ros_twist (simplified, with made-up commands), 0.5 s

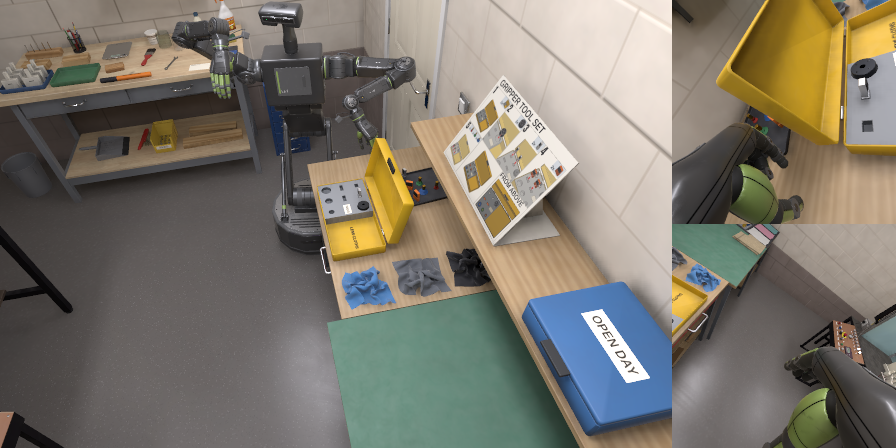R 406 -212 505, 0 0 -100, 100 0 0, 96, tips 15 -12 123, 21 106 124, 4 106 125, -13 107 122, -28 104 102. L 370 332 144, 0 0 -100, -68 -74 0, 22, tips 15 -21 125, 15 -72 126, 6 -43 74, -10 -40 66, -21 -39 59. Base. Camera 2005 266 1397, -68 -4 -73, 0 100 -6

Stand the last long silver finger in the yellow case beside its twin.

right_twist: {linear: {x: -0.002, y: 0.001, z: 0.001}, angular: {x: 0.00, y: 0.00, z: 0.00}}
right_gripper: {position: 0.096}
right_thumb: {thumb_x: 0.000, thumb_y: 0.000, thumb_z: 0.000}
right_index: {index_x: 0.000, index_y: 0.000, index_z: 0.000}
right_middle: {middle_x: 0.000, middle_y: 0.000, middle_z: 0.000}
right_ring: {ring_x: 0.000, ring_y: 0.000, ring_z: 0.000}
right_little: {little_x: 0.000, little_y: 0.000, little_z: 0.000}
left_twist: {linear: {x: -0.030, y: 0.168, z: -0.001}, angular: {x: -0.01, y: 0.00, z: -0.42}}
left_gripper: {position: 0.023}
left_thumb: {thumb_x: 0.000, thumb_y: 0.003, thumb_z: 0.000}
left_index: {index_x: 0.000, index_y: -0.002, index_z: 0.000}
left_middle: {middle_x: 0.000, middle_y: 0.000, middle_z: 0.000}
left_ring: {ring_x: 0.000, ring_y: 0.000, ring_z: 0.000}
left_little: {little_x: 0.000, little_y: 0.000, little_z: 0.000}
cmd_vel: {linear: {x: 0.000, y: 0.000}, angular: {z: 0.000}}
